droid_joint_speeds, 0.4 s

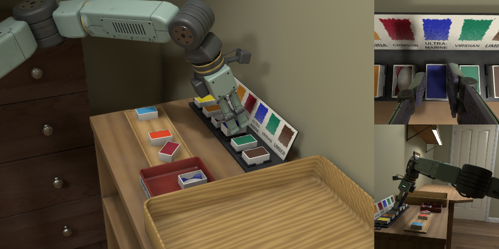R joints -55 102 82 95 96 81 -53, 845 77 873, 40 7 -91, 19 -98 0, 29. Torso joints 554. Camera 583 -707 1362, 17 83 -52, 98 -20 1

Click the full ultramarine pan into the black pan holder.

[-0.01, -0.02, 0.03, 0.02, 0.03, -0.03, -0.01, 0.88, 0.000]
